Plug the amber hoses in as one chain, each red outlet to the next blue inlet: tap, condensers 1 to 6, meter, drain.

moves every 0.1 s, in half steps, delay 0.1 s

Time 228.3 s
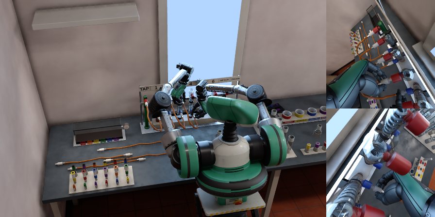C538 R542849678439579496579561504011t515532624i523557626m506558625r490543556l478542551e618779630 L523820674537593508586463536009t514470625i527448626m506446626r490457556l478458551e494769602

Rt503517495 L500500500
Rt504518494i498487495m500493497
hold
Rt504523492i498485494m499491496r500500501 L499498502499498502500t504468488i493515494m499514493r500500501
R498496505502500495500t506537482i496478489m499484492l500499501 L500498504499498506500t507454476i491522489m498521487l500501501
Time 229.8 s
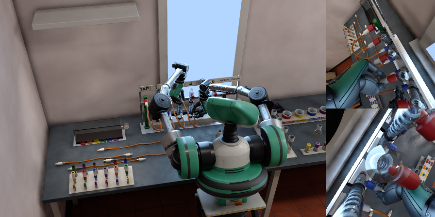C538 R541848680427568493568573502009t513536623i523558626m505560626r490543556l478541551e623784631 L522819677551585510578449536007t512467624i525446627m506444627r490457556l478458551e491773602

R492494518506500485500 L504498515499500517500
R492494518509500475500 L505496513497500527500
R494494519509502474500 L503498512497502527500
R495494515507502479500 L502498514498502523500i489533483m497531480
R494494513505500485500 L503498512499500517500
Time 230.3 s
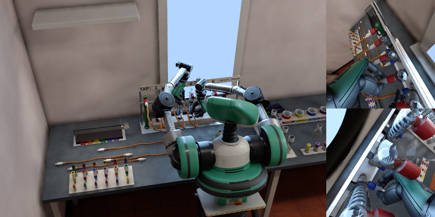C538 R541849681441580496580559504008t512537623i523559626m505561626r490543556l478541551e613782630 L523819678534594507586466537007t512466624i525445627m506444627r490457556l478458551e500772605

R496494514504500491500 L501498513500500511500
hold
hold
R499496508t509542474i494471485m500474485l500501500 L499500506t511450469i489530484m497529481
R499498502t508536480i495474488m500477488 L500500500t509455476i491527487m498526484
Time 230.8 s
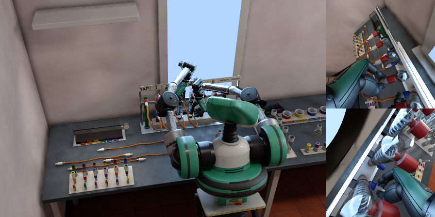C538 R540849681444583497583556505008t513537623i524559626m505561626r490543556l478542551e611782629 L523819678530595506588470538006t512466624i526446627m506444627r490457556l478458551e502772606

R501498498500500500500t506530485i496478490m500481490 L501500498500500500500t508461482i492523490m498522487
R502498496t505527488i495480492m500484492 L500498496t507464484i492522490m498521488
Rt503525490i495482493m501486493 Lt506466486i493521491m498520489
Rt503523491m501487494 L502498496t506467487i493519492m498519490
Rt502519493i498484494m501489495 Lt505468488i493518493m498518491
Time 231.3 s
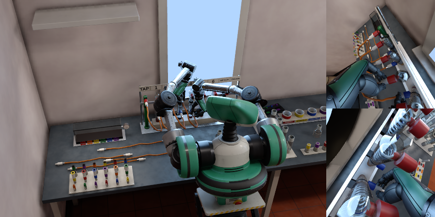C538 R541849681444583497583556504009t514535623i523559627m506560626r489543556l478542551e612781629 L522819677530595506587470538007t513468625i526447627m508445627r490457556l478458551e500771605

Rt502520492 Lt505469488m497517491
Rt501516495i498488496m500491496 Lt505470489i494517493m498516491
Rt500506499i498496499m499497499 Lt504477493i496509497m499509494r500501502l501501502
Rt499500500i499501500m499500500 Lt502493497i500495499m498497497r500502506
Rt500499500i499501500m500501500 Lt502504499i502487500m500486499l501503506
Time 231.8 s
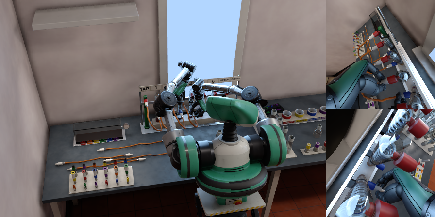C538 R541849681444583497583556504012t514534624i524560627m505561626r489543556l478542551e612781629 L522819677530595506588470538009t514469625i524445627m507444626r490458558l478459552e500771605

R499498497t500498499i499501499m500502499 Lt502507499i501486499m500486499r500501507l501502507
Rt500498499i499502499m500502499 Lt501508500i500487499m499489500
Rt500495499i499506499m500505499r500499501l500499501 Lt500504500i500494499m499496500r500501503
Rt500492501i500510499m500507500r500500503l501497503 Lt500501500i500499500r500500502l500500501
Ri500507499m501505500r500499504l500499503 Lt500499500i500501500m500501500
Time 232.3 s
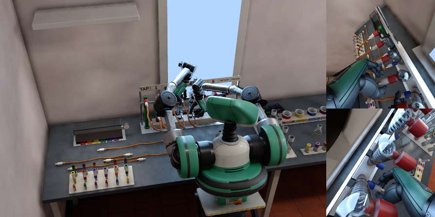C538 R540849680444583497583556505024t514528623i523567626m505567625r490543557l478541552e612781629 L523819677530595506588470538031t515476624i524430625m506430625r490460566l479461559e500771605

Ri501502500r501496505l501499505
Rt501499500r500498506l501499504
Rt501500500l500500503
Ri500499500r500501503l500500502
R503496499r500500502l500500502 L501496498
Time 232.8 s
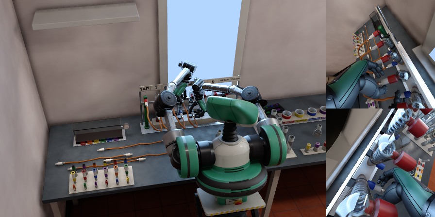C538 R540849680444583497583556505029t515525624i524569626m506569626r490541565l478540558e612781629 L523819677530595506588470538029t515475624i524431625m506431625r490459566l479461559e500771605

R506492496 L500492496
R510486491 L497486492
R515480487 L495480487e490482487
R520472478 L494472478
R526468472500498500500 L491466470
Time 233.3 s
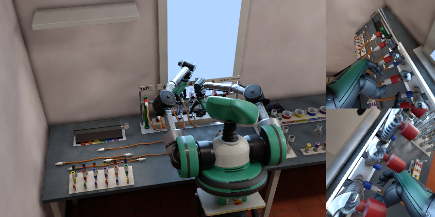C538 R544845678444583497583556505029t515525624i524569626m506569626r490540566l478540559e617777629 L522815674530595506588470538029t515475624i524431625m506431625r490459566l479461559e498767603

R523466458503496499500e539458491 L481466459502498501500
R517466442503492499500e537452486 L470470450505494502500e449460451
R506466422506488496500 L454482436511490505500e435456434
R497468407509486495500 L442492428516486507500e422466424
R492472400509484495500 L435500425518484508500e415482419
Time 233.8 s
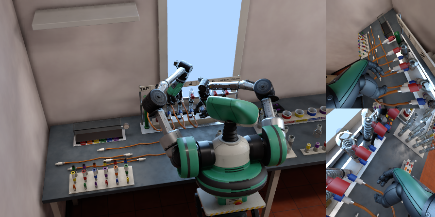C538 R547836661446584497583554514029t515525624i524569626m506569626r490540566l478540559e626765625 L512809661526595516586470541029t515475625i524431625m506431625r490459566l479461559e483758589

R489472397509482495500 L432502426518486508500e420494419
R485472400511480496500 L438506433515488506500e429510427
R483470405511478494500 L448504444513490506500e442518439
R479470419512476492500 L463504460507492503500
R472466431514474493500 L478500475504496502500
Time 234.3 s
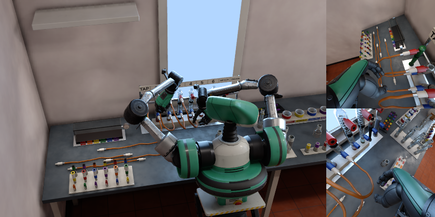C538 R543829635451587497581547535029t515525624i524569626m506569626r490540566l478540559e626754618 L497810646519593532583468546029t515475624i524431625m506431625r490459566l479461559e465760572

R467464442516470494500 L490500487
R463462451517468492500 L497500497499498502500
R460462456517468492500
R459462458518468493500
R459458460518468493500
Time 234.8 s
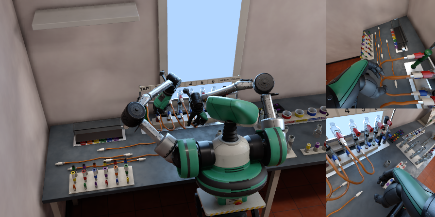C538 R533820622458591498570534563029t515525624i524569626m506569626r490540566l478540559e617747611 L496811644518593532582468547029t515475624i524431625m506431625r490459566l479461559e464761570

R455456463518468493500e463490479
R451456472516472494500e463502490
R454462480513476495500e465512500
R463472490511484496500e472514503
R476480496505490498500e481512505
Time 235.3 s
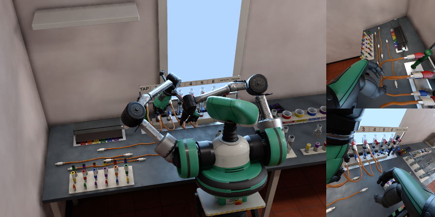C538 R522810616464593502555520581029t515525624i524569626m506569626r490540566l478540559e608748608 L496811644518593532582468547029t515475624i524431625m506431625r490459566l479461559e464761570

R487488499503496499500e492508503
hold
hold
hold
hold
hold
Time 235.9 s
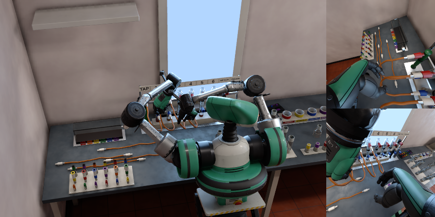C538 R521808616464593502554519582029t515525624i524569626m506569626r490540566l478540559e606749609 L496811644518593532582468547029t515475624i524431625m506431625r490459566l479461559e464761570

hold
R502500501
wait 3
B500502500
B500506500
R498500499 B500513500
B500521500
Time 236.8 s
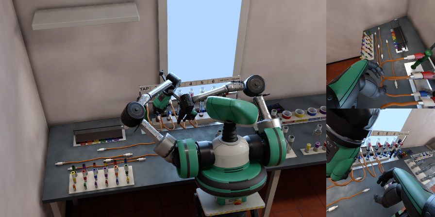C538 R519808616464593502554519582029t515525624i524569626m506569626r490540566l478540559e604749608 L494810644517593532583469547029t515475624i524431625m506431625r490459566l479461559e462761570

B500529500
B500535501
B500540501
B500545500
B501550500
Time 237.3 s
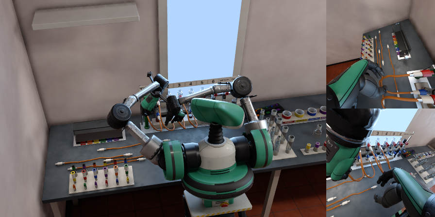C538 R500809612464593502554519582029t515525624i524569626m506569626r490540566l478540559e585749605 L475810640517593532582468547029t515475624i524431625m506431625r490459566l479461559e443761566

B501555501
B500558501
B500560500
B500561500
B500562501
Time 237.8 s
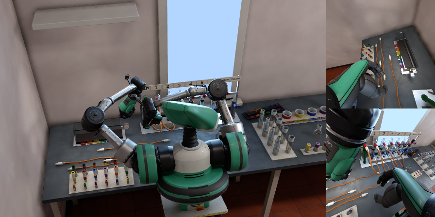C538 R469809607464593502554519582029t515525624i524569626m506569626r490540566l478540559e555749600 L444810635517593532582468547029t515475624i524431625m506431625r490459566l479461559e413761561

B500562501
B500560501
B500558501
B500555501
B501552500
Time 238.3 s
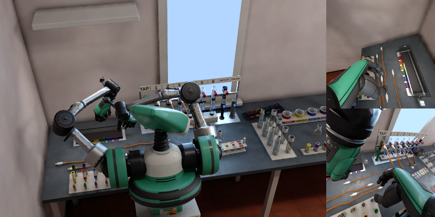C538 R438809601464593502553518583029t515525624i524569626m506569626r490540566l478540559e524749594 L413811629517593532582468547029t515475624i524431625m506431625r490459566l479461559e382761555

B501547500
B500542500
B500536501
B500530501
B500523500
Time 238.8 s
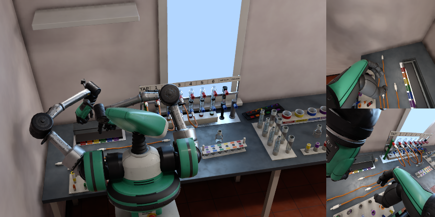C538 R417809597465593502553518583029t515525624i524569626m506569626r490540566l478540559e503749590 L392811625518593532582468548029t515475624i524431625m506431625r490459566l479461559e362761551

B500516500
B500509500
hold
hold
hold
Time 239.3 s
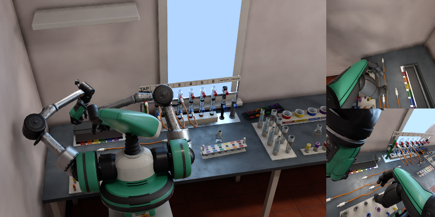C538 R413809596464593502553519583029t515525624i524569626m506569626r490540566l478540559e499749589 L388811624517593532582468547029t515475624i524431625m506431625r490459566l479461559e357761550

hold
hold
R498510505501496498500
R499522513502492496500e498520519
R497540523502486495500e496542538
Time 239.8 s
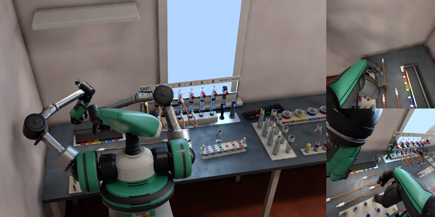C538 R413811597465594502551517584029t515525624i524569626m506569626r490540566l478540559e499750591 L388810624517593532582468547029t515475624i524431625m506431625r490459566l479461559e357761550

R494556534503478493500e497562551
R491572544506472492500e498580558
R490582548507468490500e502596560
R491584546507466490500e500596550
R491582546507466490500e504572535
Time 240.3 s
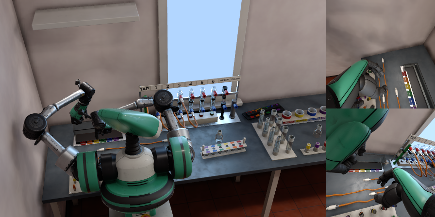C538 R411829608473596498530510595029t515525624i524569626m506569626r490540566l478540559e499771605 L388811624517593532582468548029t515475624i524431625m506431625r490459566l479461559e357761550

R491578546507466490500
R491578546507466490500
R491574546507468490500
R493578545507468490500
R491578544507470490500
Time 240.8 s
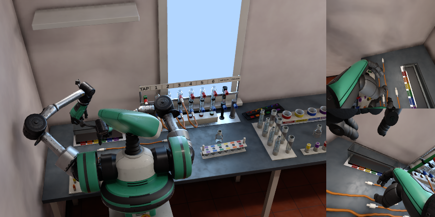C538 R409850620484599497500503600029t515525624i524569626m506569626r490540566l478540559e499782609 L388810624517593532582468547029t515475624i524431625m506431625r490459566l479461559e357761550

R491578546506472492500e496552509
R492572542505476493500e502560510
R495562537504482495500e499550506
R497544527503490497500e498536504
R497528516501494498500e501528503
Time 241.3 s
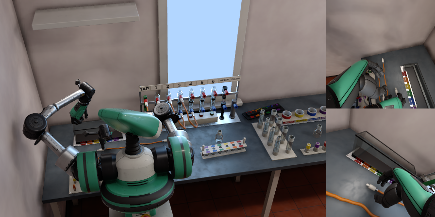C538 R407867630491600498482500598029t515525624i524569626m506569626r490540566l478540559e498794610 L388811624517593532582468548029t515475624i524431625m506431625r490459566l479461559e357761550

R497512507
hold
hold
hold
R500506500
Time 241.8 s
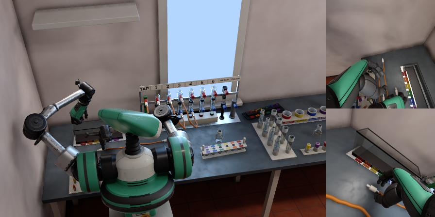C538 R407869631491600498481500598029t515525624i524569626m506569626r490540566l478540559e499796611 L388810624517593532582468547029t515475624i524431625m506431625r490459566l479461559e357761550

R499514502502498501500
R497522503e500526500
R495524502e502540501
R496524500500498500500e503538499
R498520499e503530499
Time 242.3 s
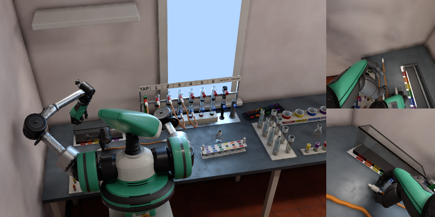C538 R406874632491600498479500598029t515525624i524569626m506569626r490540566l478540559e498803611 L388811624517593532582468548029t515475624i524431625m506431625r490459566l479461559e357761550

R498512499e503522499
R501510498e503520499
Re503512499
R500504500
hold
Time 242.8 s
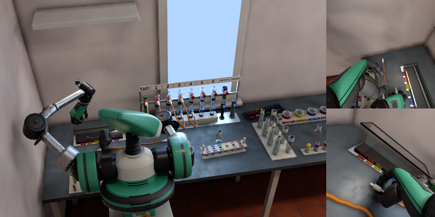C538 R406876632491600499479499598029t515525624i524569626m506568625r490540566l478540559e499807610 L388810624517593532582468548029t515475624i524431625m506431625r490459566l479461559e357761550

hold
Rt500502501i500496500m500498501 Lt500503500i500497500m500497500
Rt500504501i500494500m500496501 Lt500504500i500496500m500496500
Rt500505500i500494500m500496500
Rt500507500i500494500m500495500
Rt500507499i500494500m500495500
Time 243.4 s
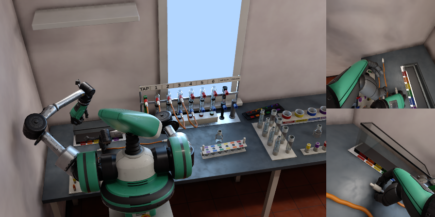C538 R406875632491600499479499598020t515528625i524562626m506564625r490540566l478540559e499807610 L388810624517593532582468547037t515479625i524427625m506427625r490459566l479461559e357761550

Rt500507499i500494499m500495500
Rt500507499i500493499m500495500
Rt500501499i499499499m500495500
Rm500495500
Rt501510498i498495499m500498499
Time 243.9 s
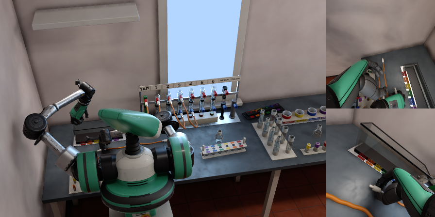C538 R406875632490600499479499598013t515530625i524558625m506557625r490540566l478540559e499807610 L388810624517593532582468547037t515479625i524427625m506427625r490459566l479461559e357761550

Rt502519495i499491498m500496498r500500497l501500498
Rt502525491i498488496m499493496
Rt502523492m499491496r500500497l501501497
Ri497487495r500500497
Rl501500498
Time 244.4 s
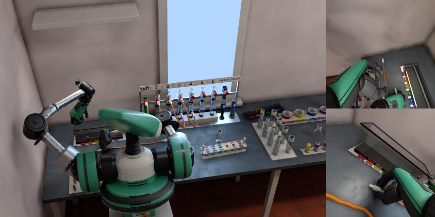C538 R406876632490600499479499598009t515533624i524558626m506557625r490540562l479540556e499807610 L388810624517593532582468547037t515479625i524427625m506427625r490459566l479461559e357761550

R503500499i498486495r500500497l500500498
R503494499499502502500
R504484500r500501497l500500498
R504474500498502504500
R506464501r500501498l500501498
R508458501498502505500
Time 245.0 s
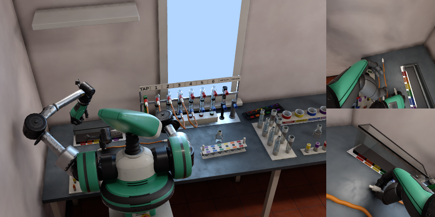C538 R406872632489599498480500598009t514533624i525557626m506557625r490541558l479540553e501804611 L388810624517593532582468547037t515479625i524427625m506427625r490459566l479461559e357761550

R513450501495502507500
R516444503494504508500t504523492r500501499l500501499
R518436504495504511500
R521430503494504513500
R525420502494506513500
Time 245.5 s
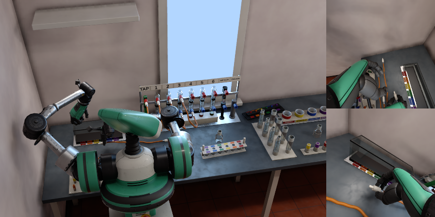C538 R410857632481598495483502598009t514533624i525557626m506558625r490542556l478542551e510798613 L388811624517593532582468547037t515479625i524427625m506427625r490459566l479461559e357761550

R528414506492508514500
R532408507490508517500
R535404509490508522500
R536402507490508524500
R535404509487510525500t505522492i496486494r499501499
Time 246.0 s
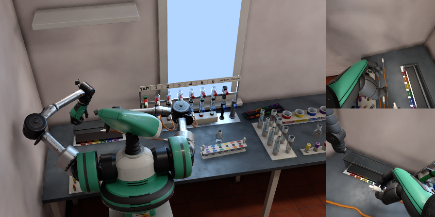C538 R418834634464593490489506599009t514533625i525557626m506558625r490542556l478542551e525792614 L388811624517593532582468547037t515479625i524427625m506427625r490459566l479461559e357761550

R535408511487510525500
R533412510486512527500
R532416512487512529500
R530420511487512529500
R527426512486512531500
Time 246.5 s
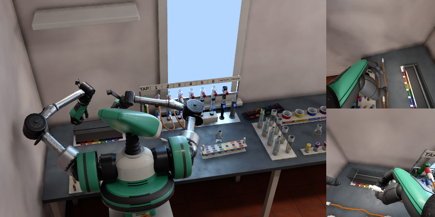C538 R426810636441580485496516599009t514533625i524557626m506557625r489543556l478542551e539790611 L388811624517593532582468547037t515479625i524427625m506427625r490459566l479461559e357761550

R523430512486514531500
R520438513484514532500 L504498502499498497500
R518444514484514532500 L510496502497496492500
R515450515485514533500 L519492506491494485500
R512454516485514533500 L526488509489490480500
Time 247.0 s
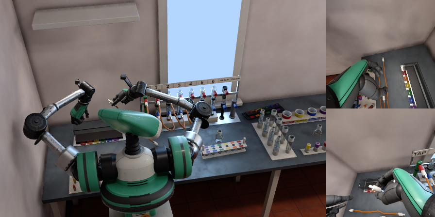C538 R431792640419557485502529596009t514533625i524557626m506557625r489543556l478542551e547792609 L390810624520593531580466550037t515479625i524427625m506427625r490459566l479461559e358761552

R512460516486512531500 L534486513487488475500
R514462517486512531500 L536486514485486469500
R516460518487512529500 L537486514484486467500
R520456520489512526500 L538486512486484468500
R523452523490510524500 L540486513486484468500
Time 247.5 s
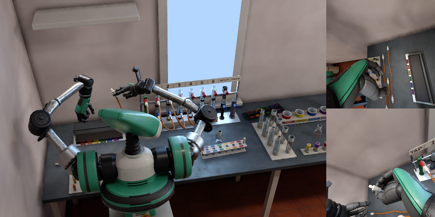C538 R434780644406531489502541591009t514533625i524557626m506557625r489543556l478542551e552795607 L399806628541589522563455563037t515479625i524427625m506427625r490459566l479461559e362762559

R527450523490508522500 L538486512485486469500
R531446524491508520500 L538488512483486469500
R534442526492508518500 L536488512484486467500
R539436526493506516500 L535488511486486468500
R541432527494506513500 L533490510485486469500
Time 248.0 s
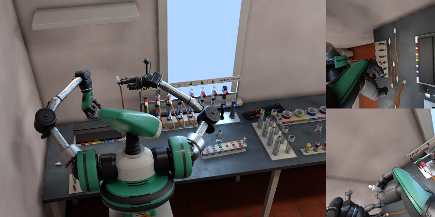C538 R442765651401512494501549587009t514533625i524557626m506557625r489543556l478542551e556795605 L410802631562577517540451577037t515479625i524427625m506427625r490459566l479461559e365766565

R547424527495504511500 L533490510485486469500
R551420529496504509500 L535490511484484467500e503516512
R554414531497504507500t506522492i497485494 L535490511484484467500
R554410531498502505500 L534490508486486468500
R554408531498502505500 L534488508486486468500
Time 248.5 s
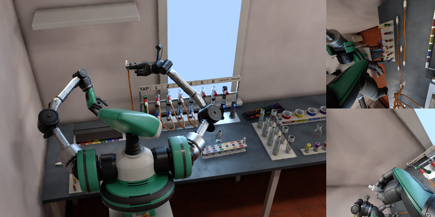C538 R455744659400503498500552585009t514533625i524557626m506557625r489543556l478542551e555788605 L420799633579559516515455588037t515479625i524427625m506427625r490459566l479461559e366770569

R554412531498502505500 L534490508485486469500
R553416528498502505500 L535490509483486469500
R550422526498502504500 L535492509484484467500
R544428524498502504500 L535490509486484468500
R539434521498502504500 L536490507486486468500
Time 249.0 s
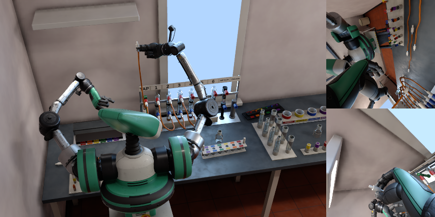C538 R469722666400499499498553584009t515533625i524557626m506557625r489543556l478542551e549777605 L429796636591537521492468594037t515479625i524427625m506427625r490459566l479461559e364777571

R536442518498502504500 L539490506486486468500
R532448516498502504500 L542490510484486467500e492522499
R528456515 L548486510483486469500
R523462512501502503500t506522492i496484493 L553484513485486469500
R518468508499502502500 L553484513486486472500
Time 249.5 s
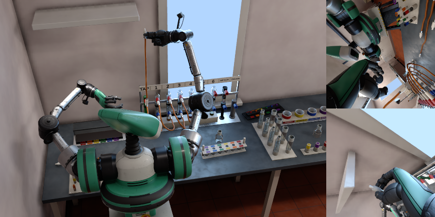C538 R477709671400497499498555584009t515533625i524557626m506557625r489543556l478542551e543767603 L439792639595516528475485595037t515479625i524427625m506427625r490459566l479461559e363782571

R515474506499502502500 L550484511489488475500
R511482505 L538488508493492482500
R505490502 L526492505495494487500
R504494502 L512496503
hold
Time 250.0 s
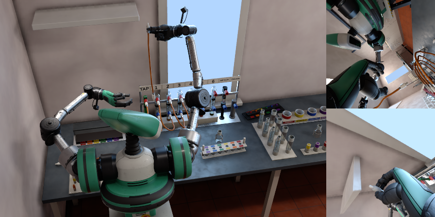C538 R481704672400496500498555584009t515533625i523557626m506557625r489543556l478542551e539761601 L451788642593500536464500593037t515479625i524427625m506427625r490459566l479461559e363787573

hold
hold
hold
R500500500
hold
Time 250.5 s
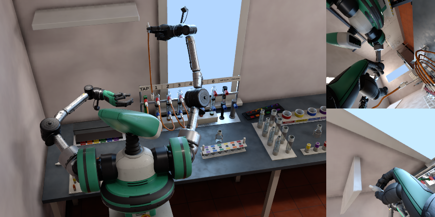C538 R481703673400496501498555584009t515533625i523557626m506557625r489543556l478542551e539761601 L451788642593500536464500593037t515479625i524427625m506427625r490459566l479461559e363787573

hold
hold
hold
L503500499
L512502503
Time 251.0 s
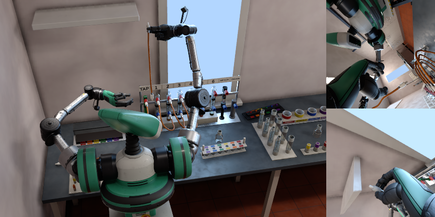C538 R481703673400496501498555584009t515533625i523557626m506557625r489543556l478542551e539761601 L451788642593500536464500593037t515479625i524427625m506427625r490459566l479461559e363787573

L522504510498500499500
L538508519496500498500
L552512525496500498500e538504532
L563516530494500499500e549502537
L565514531
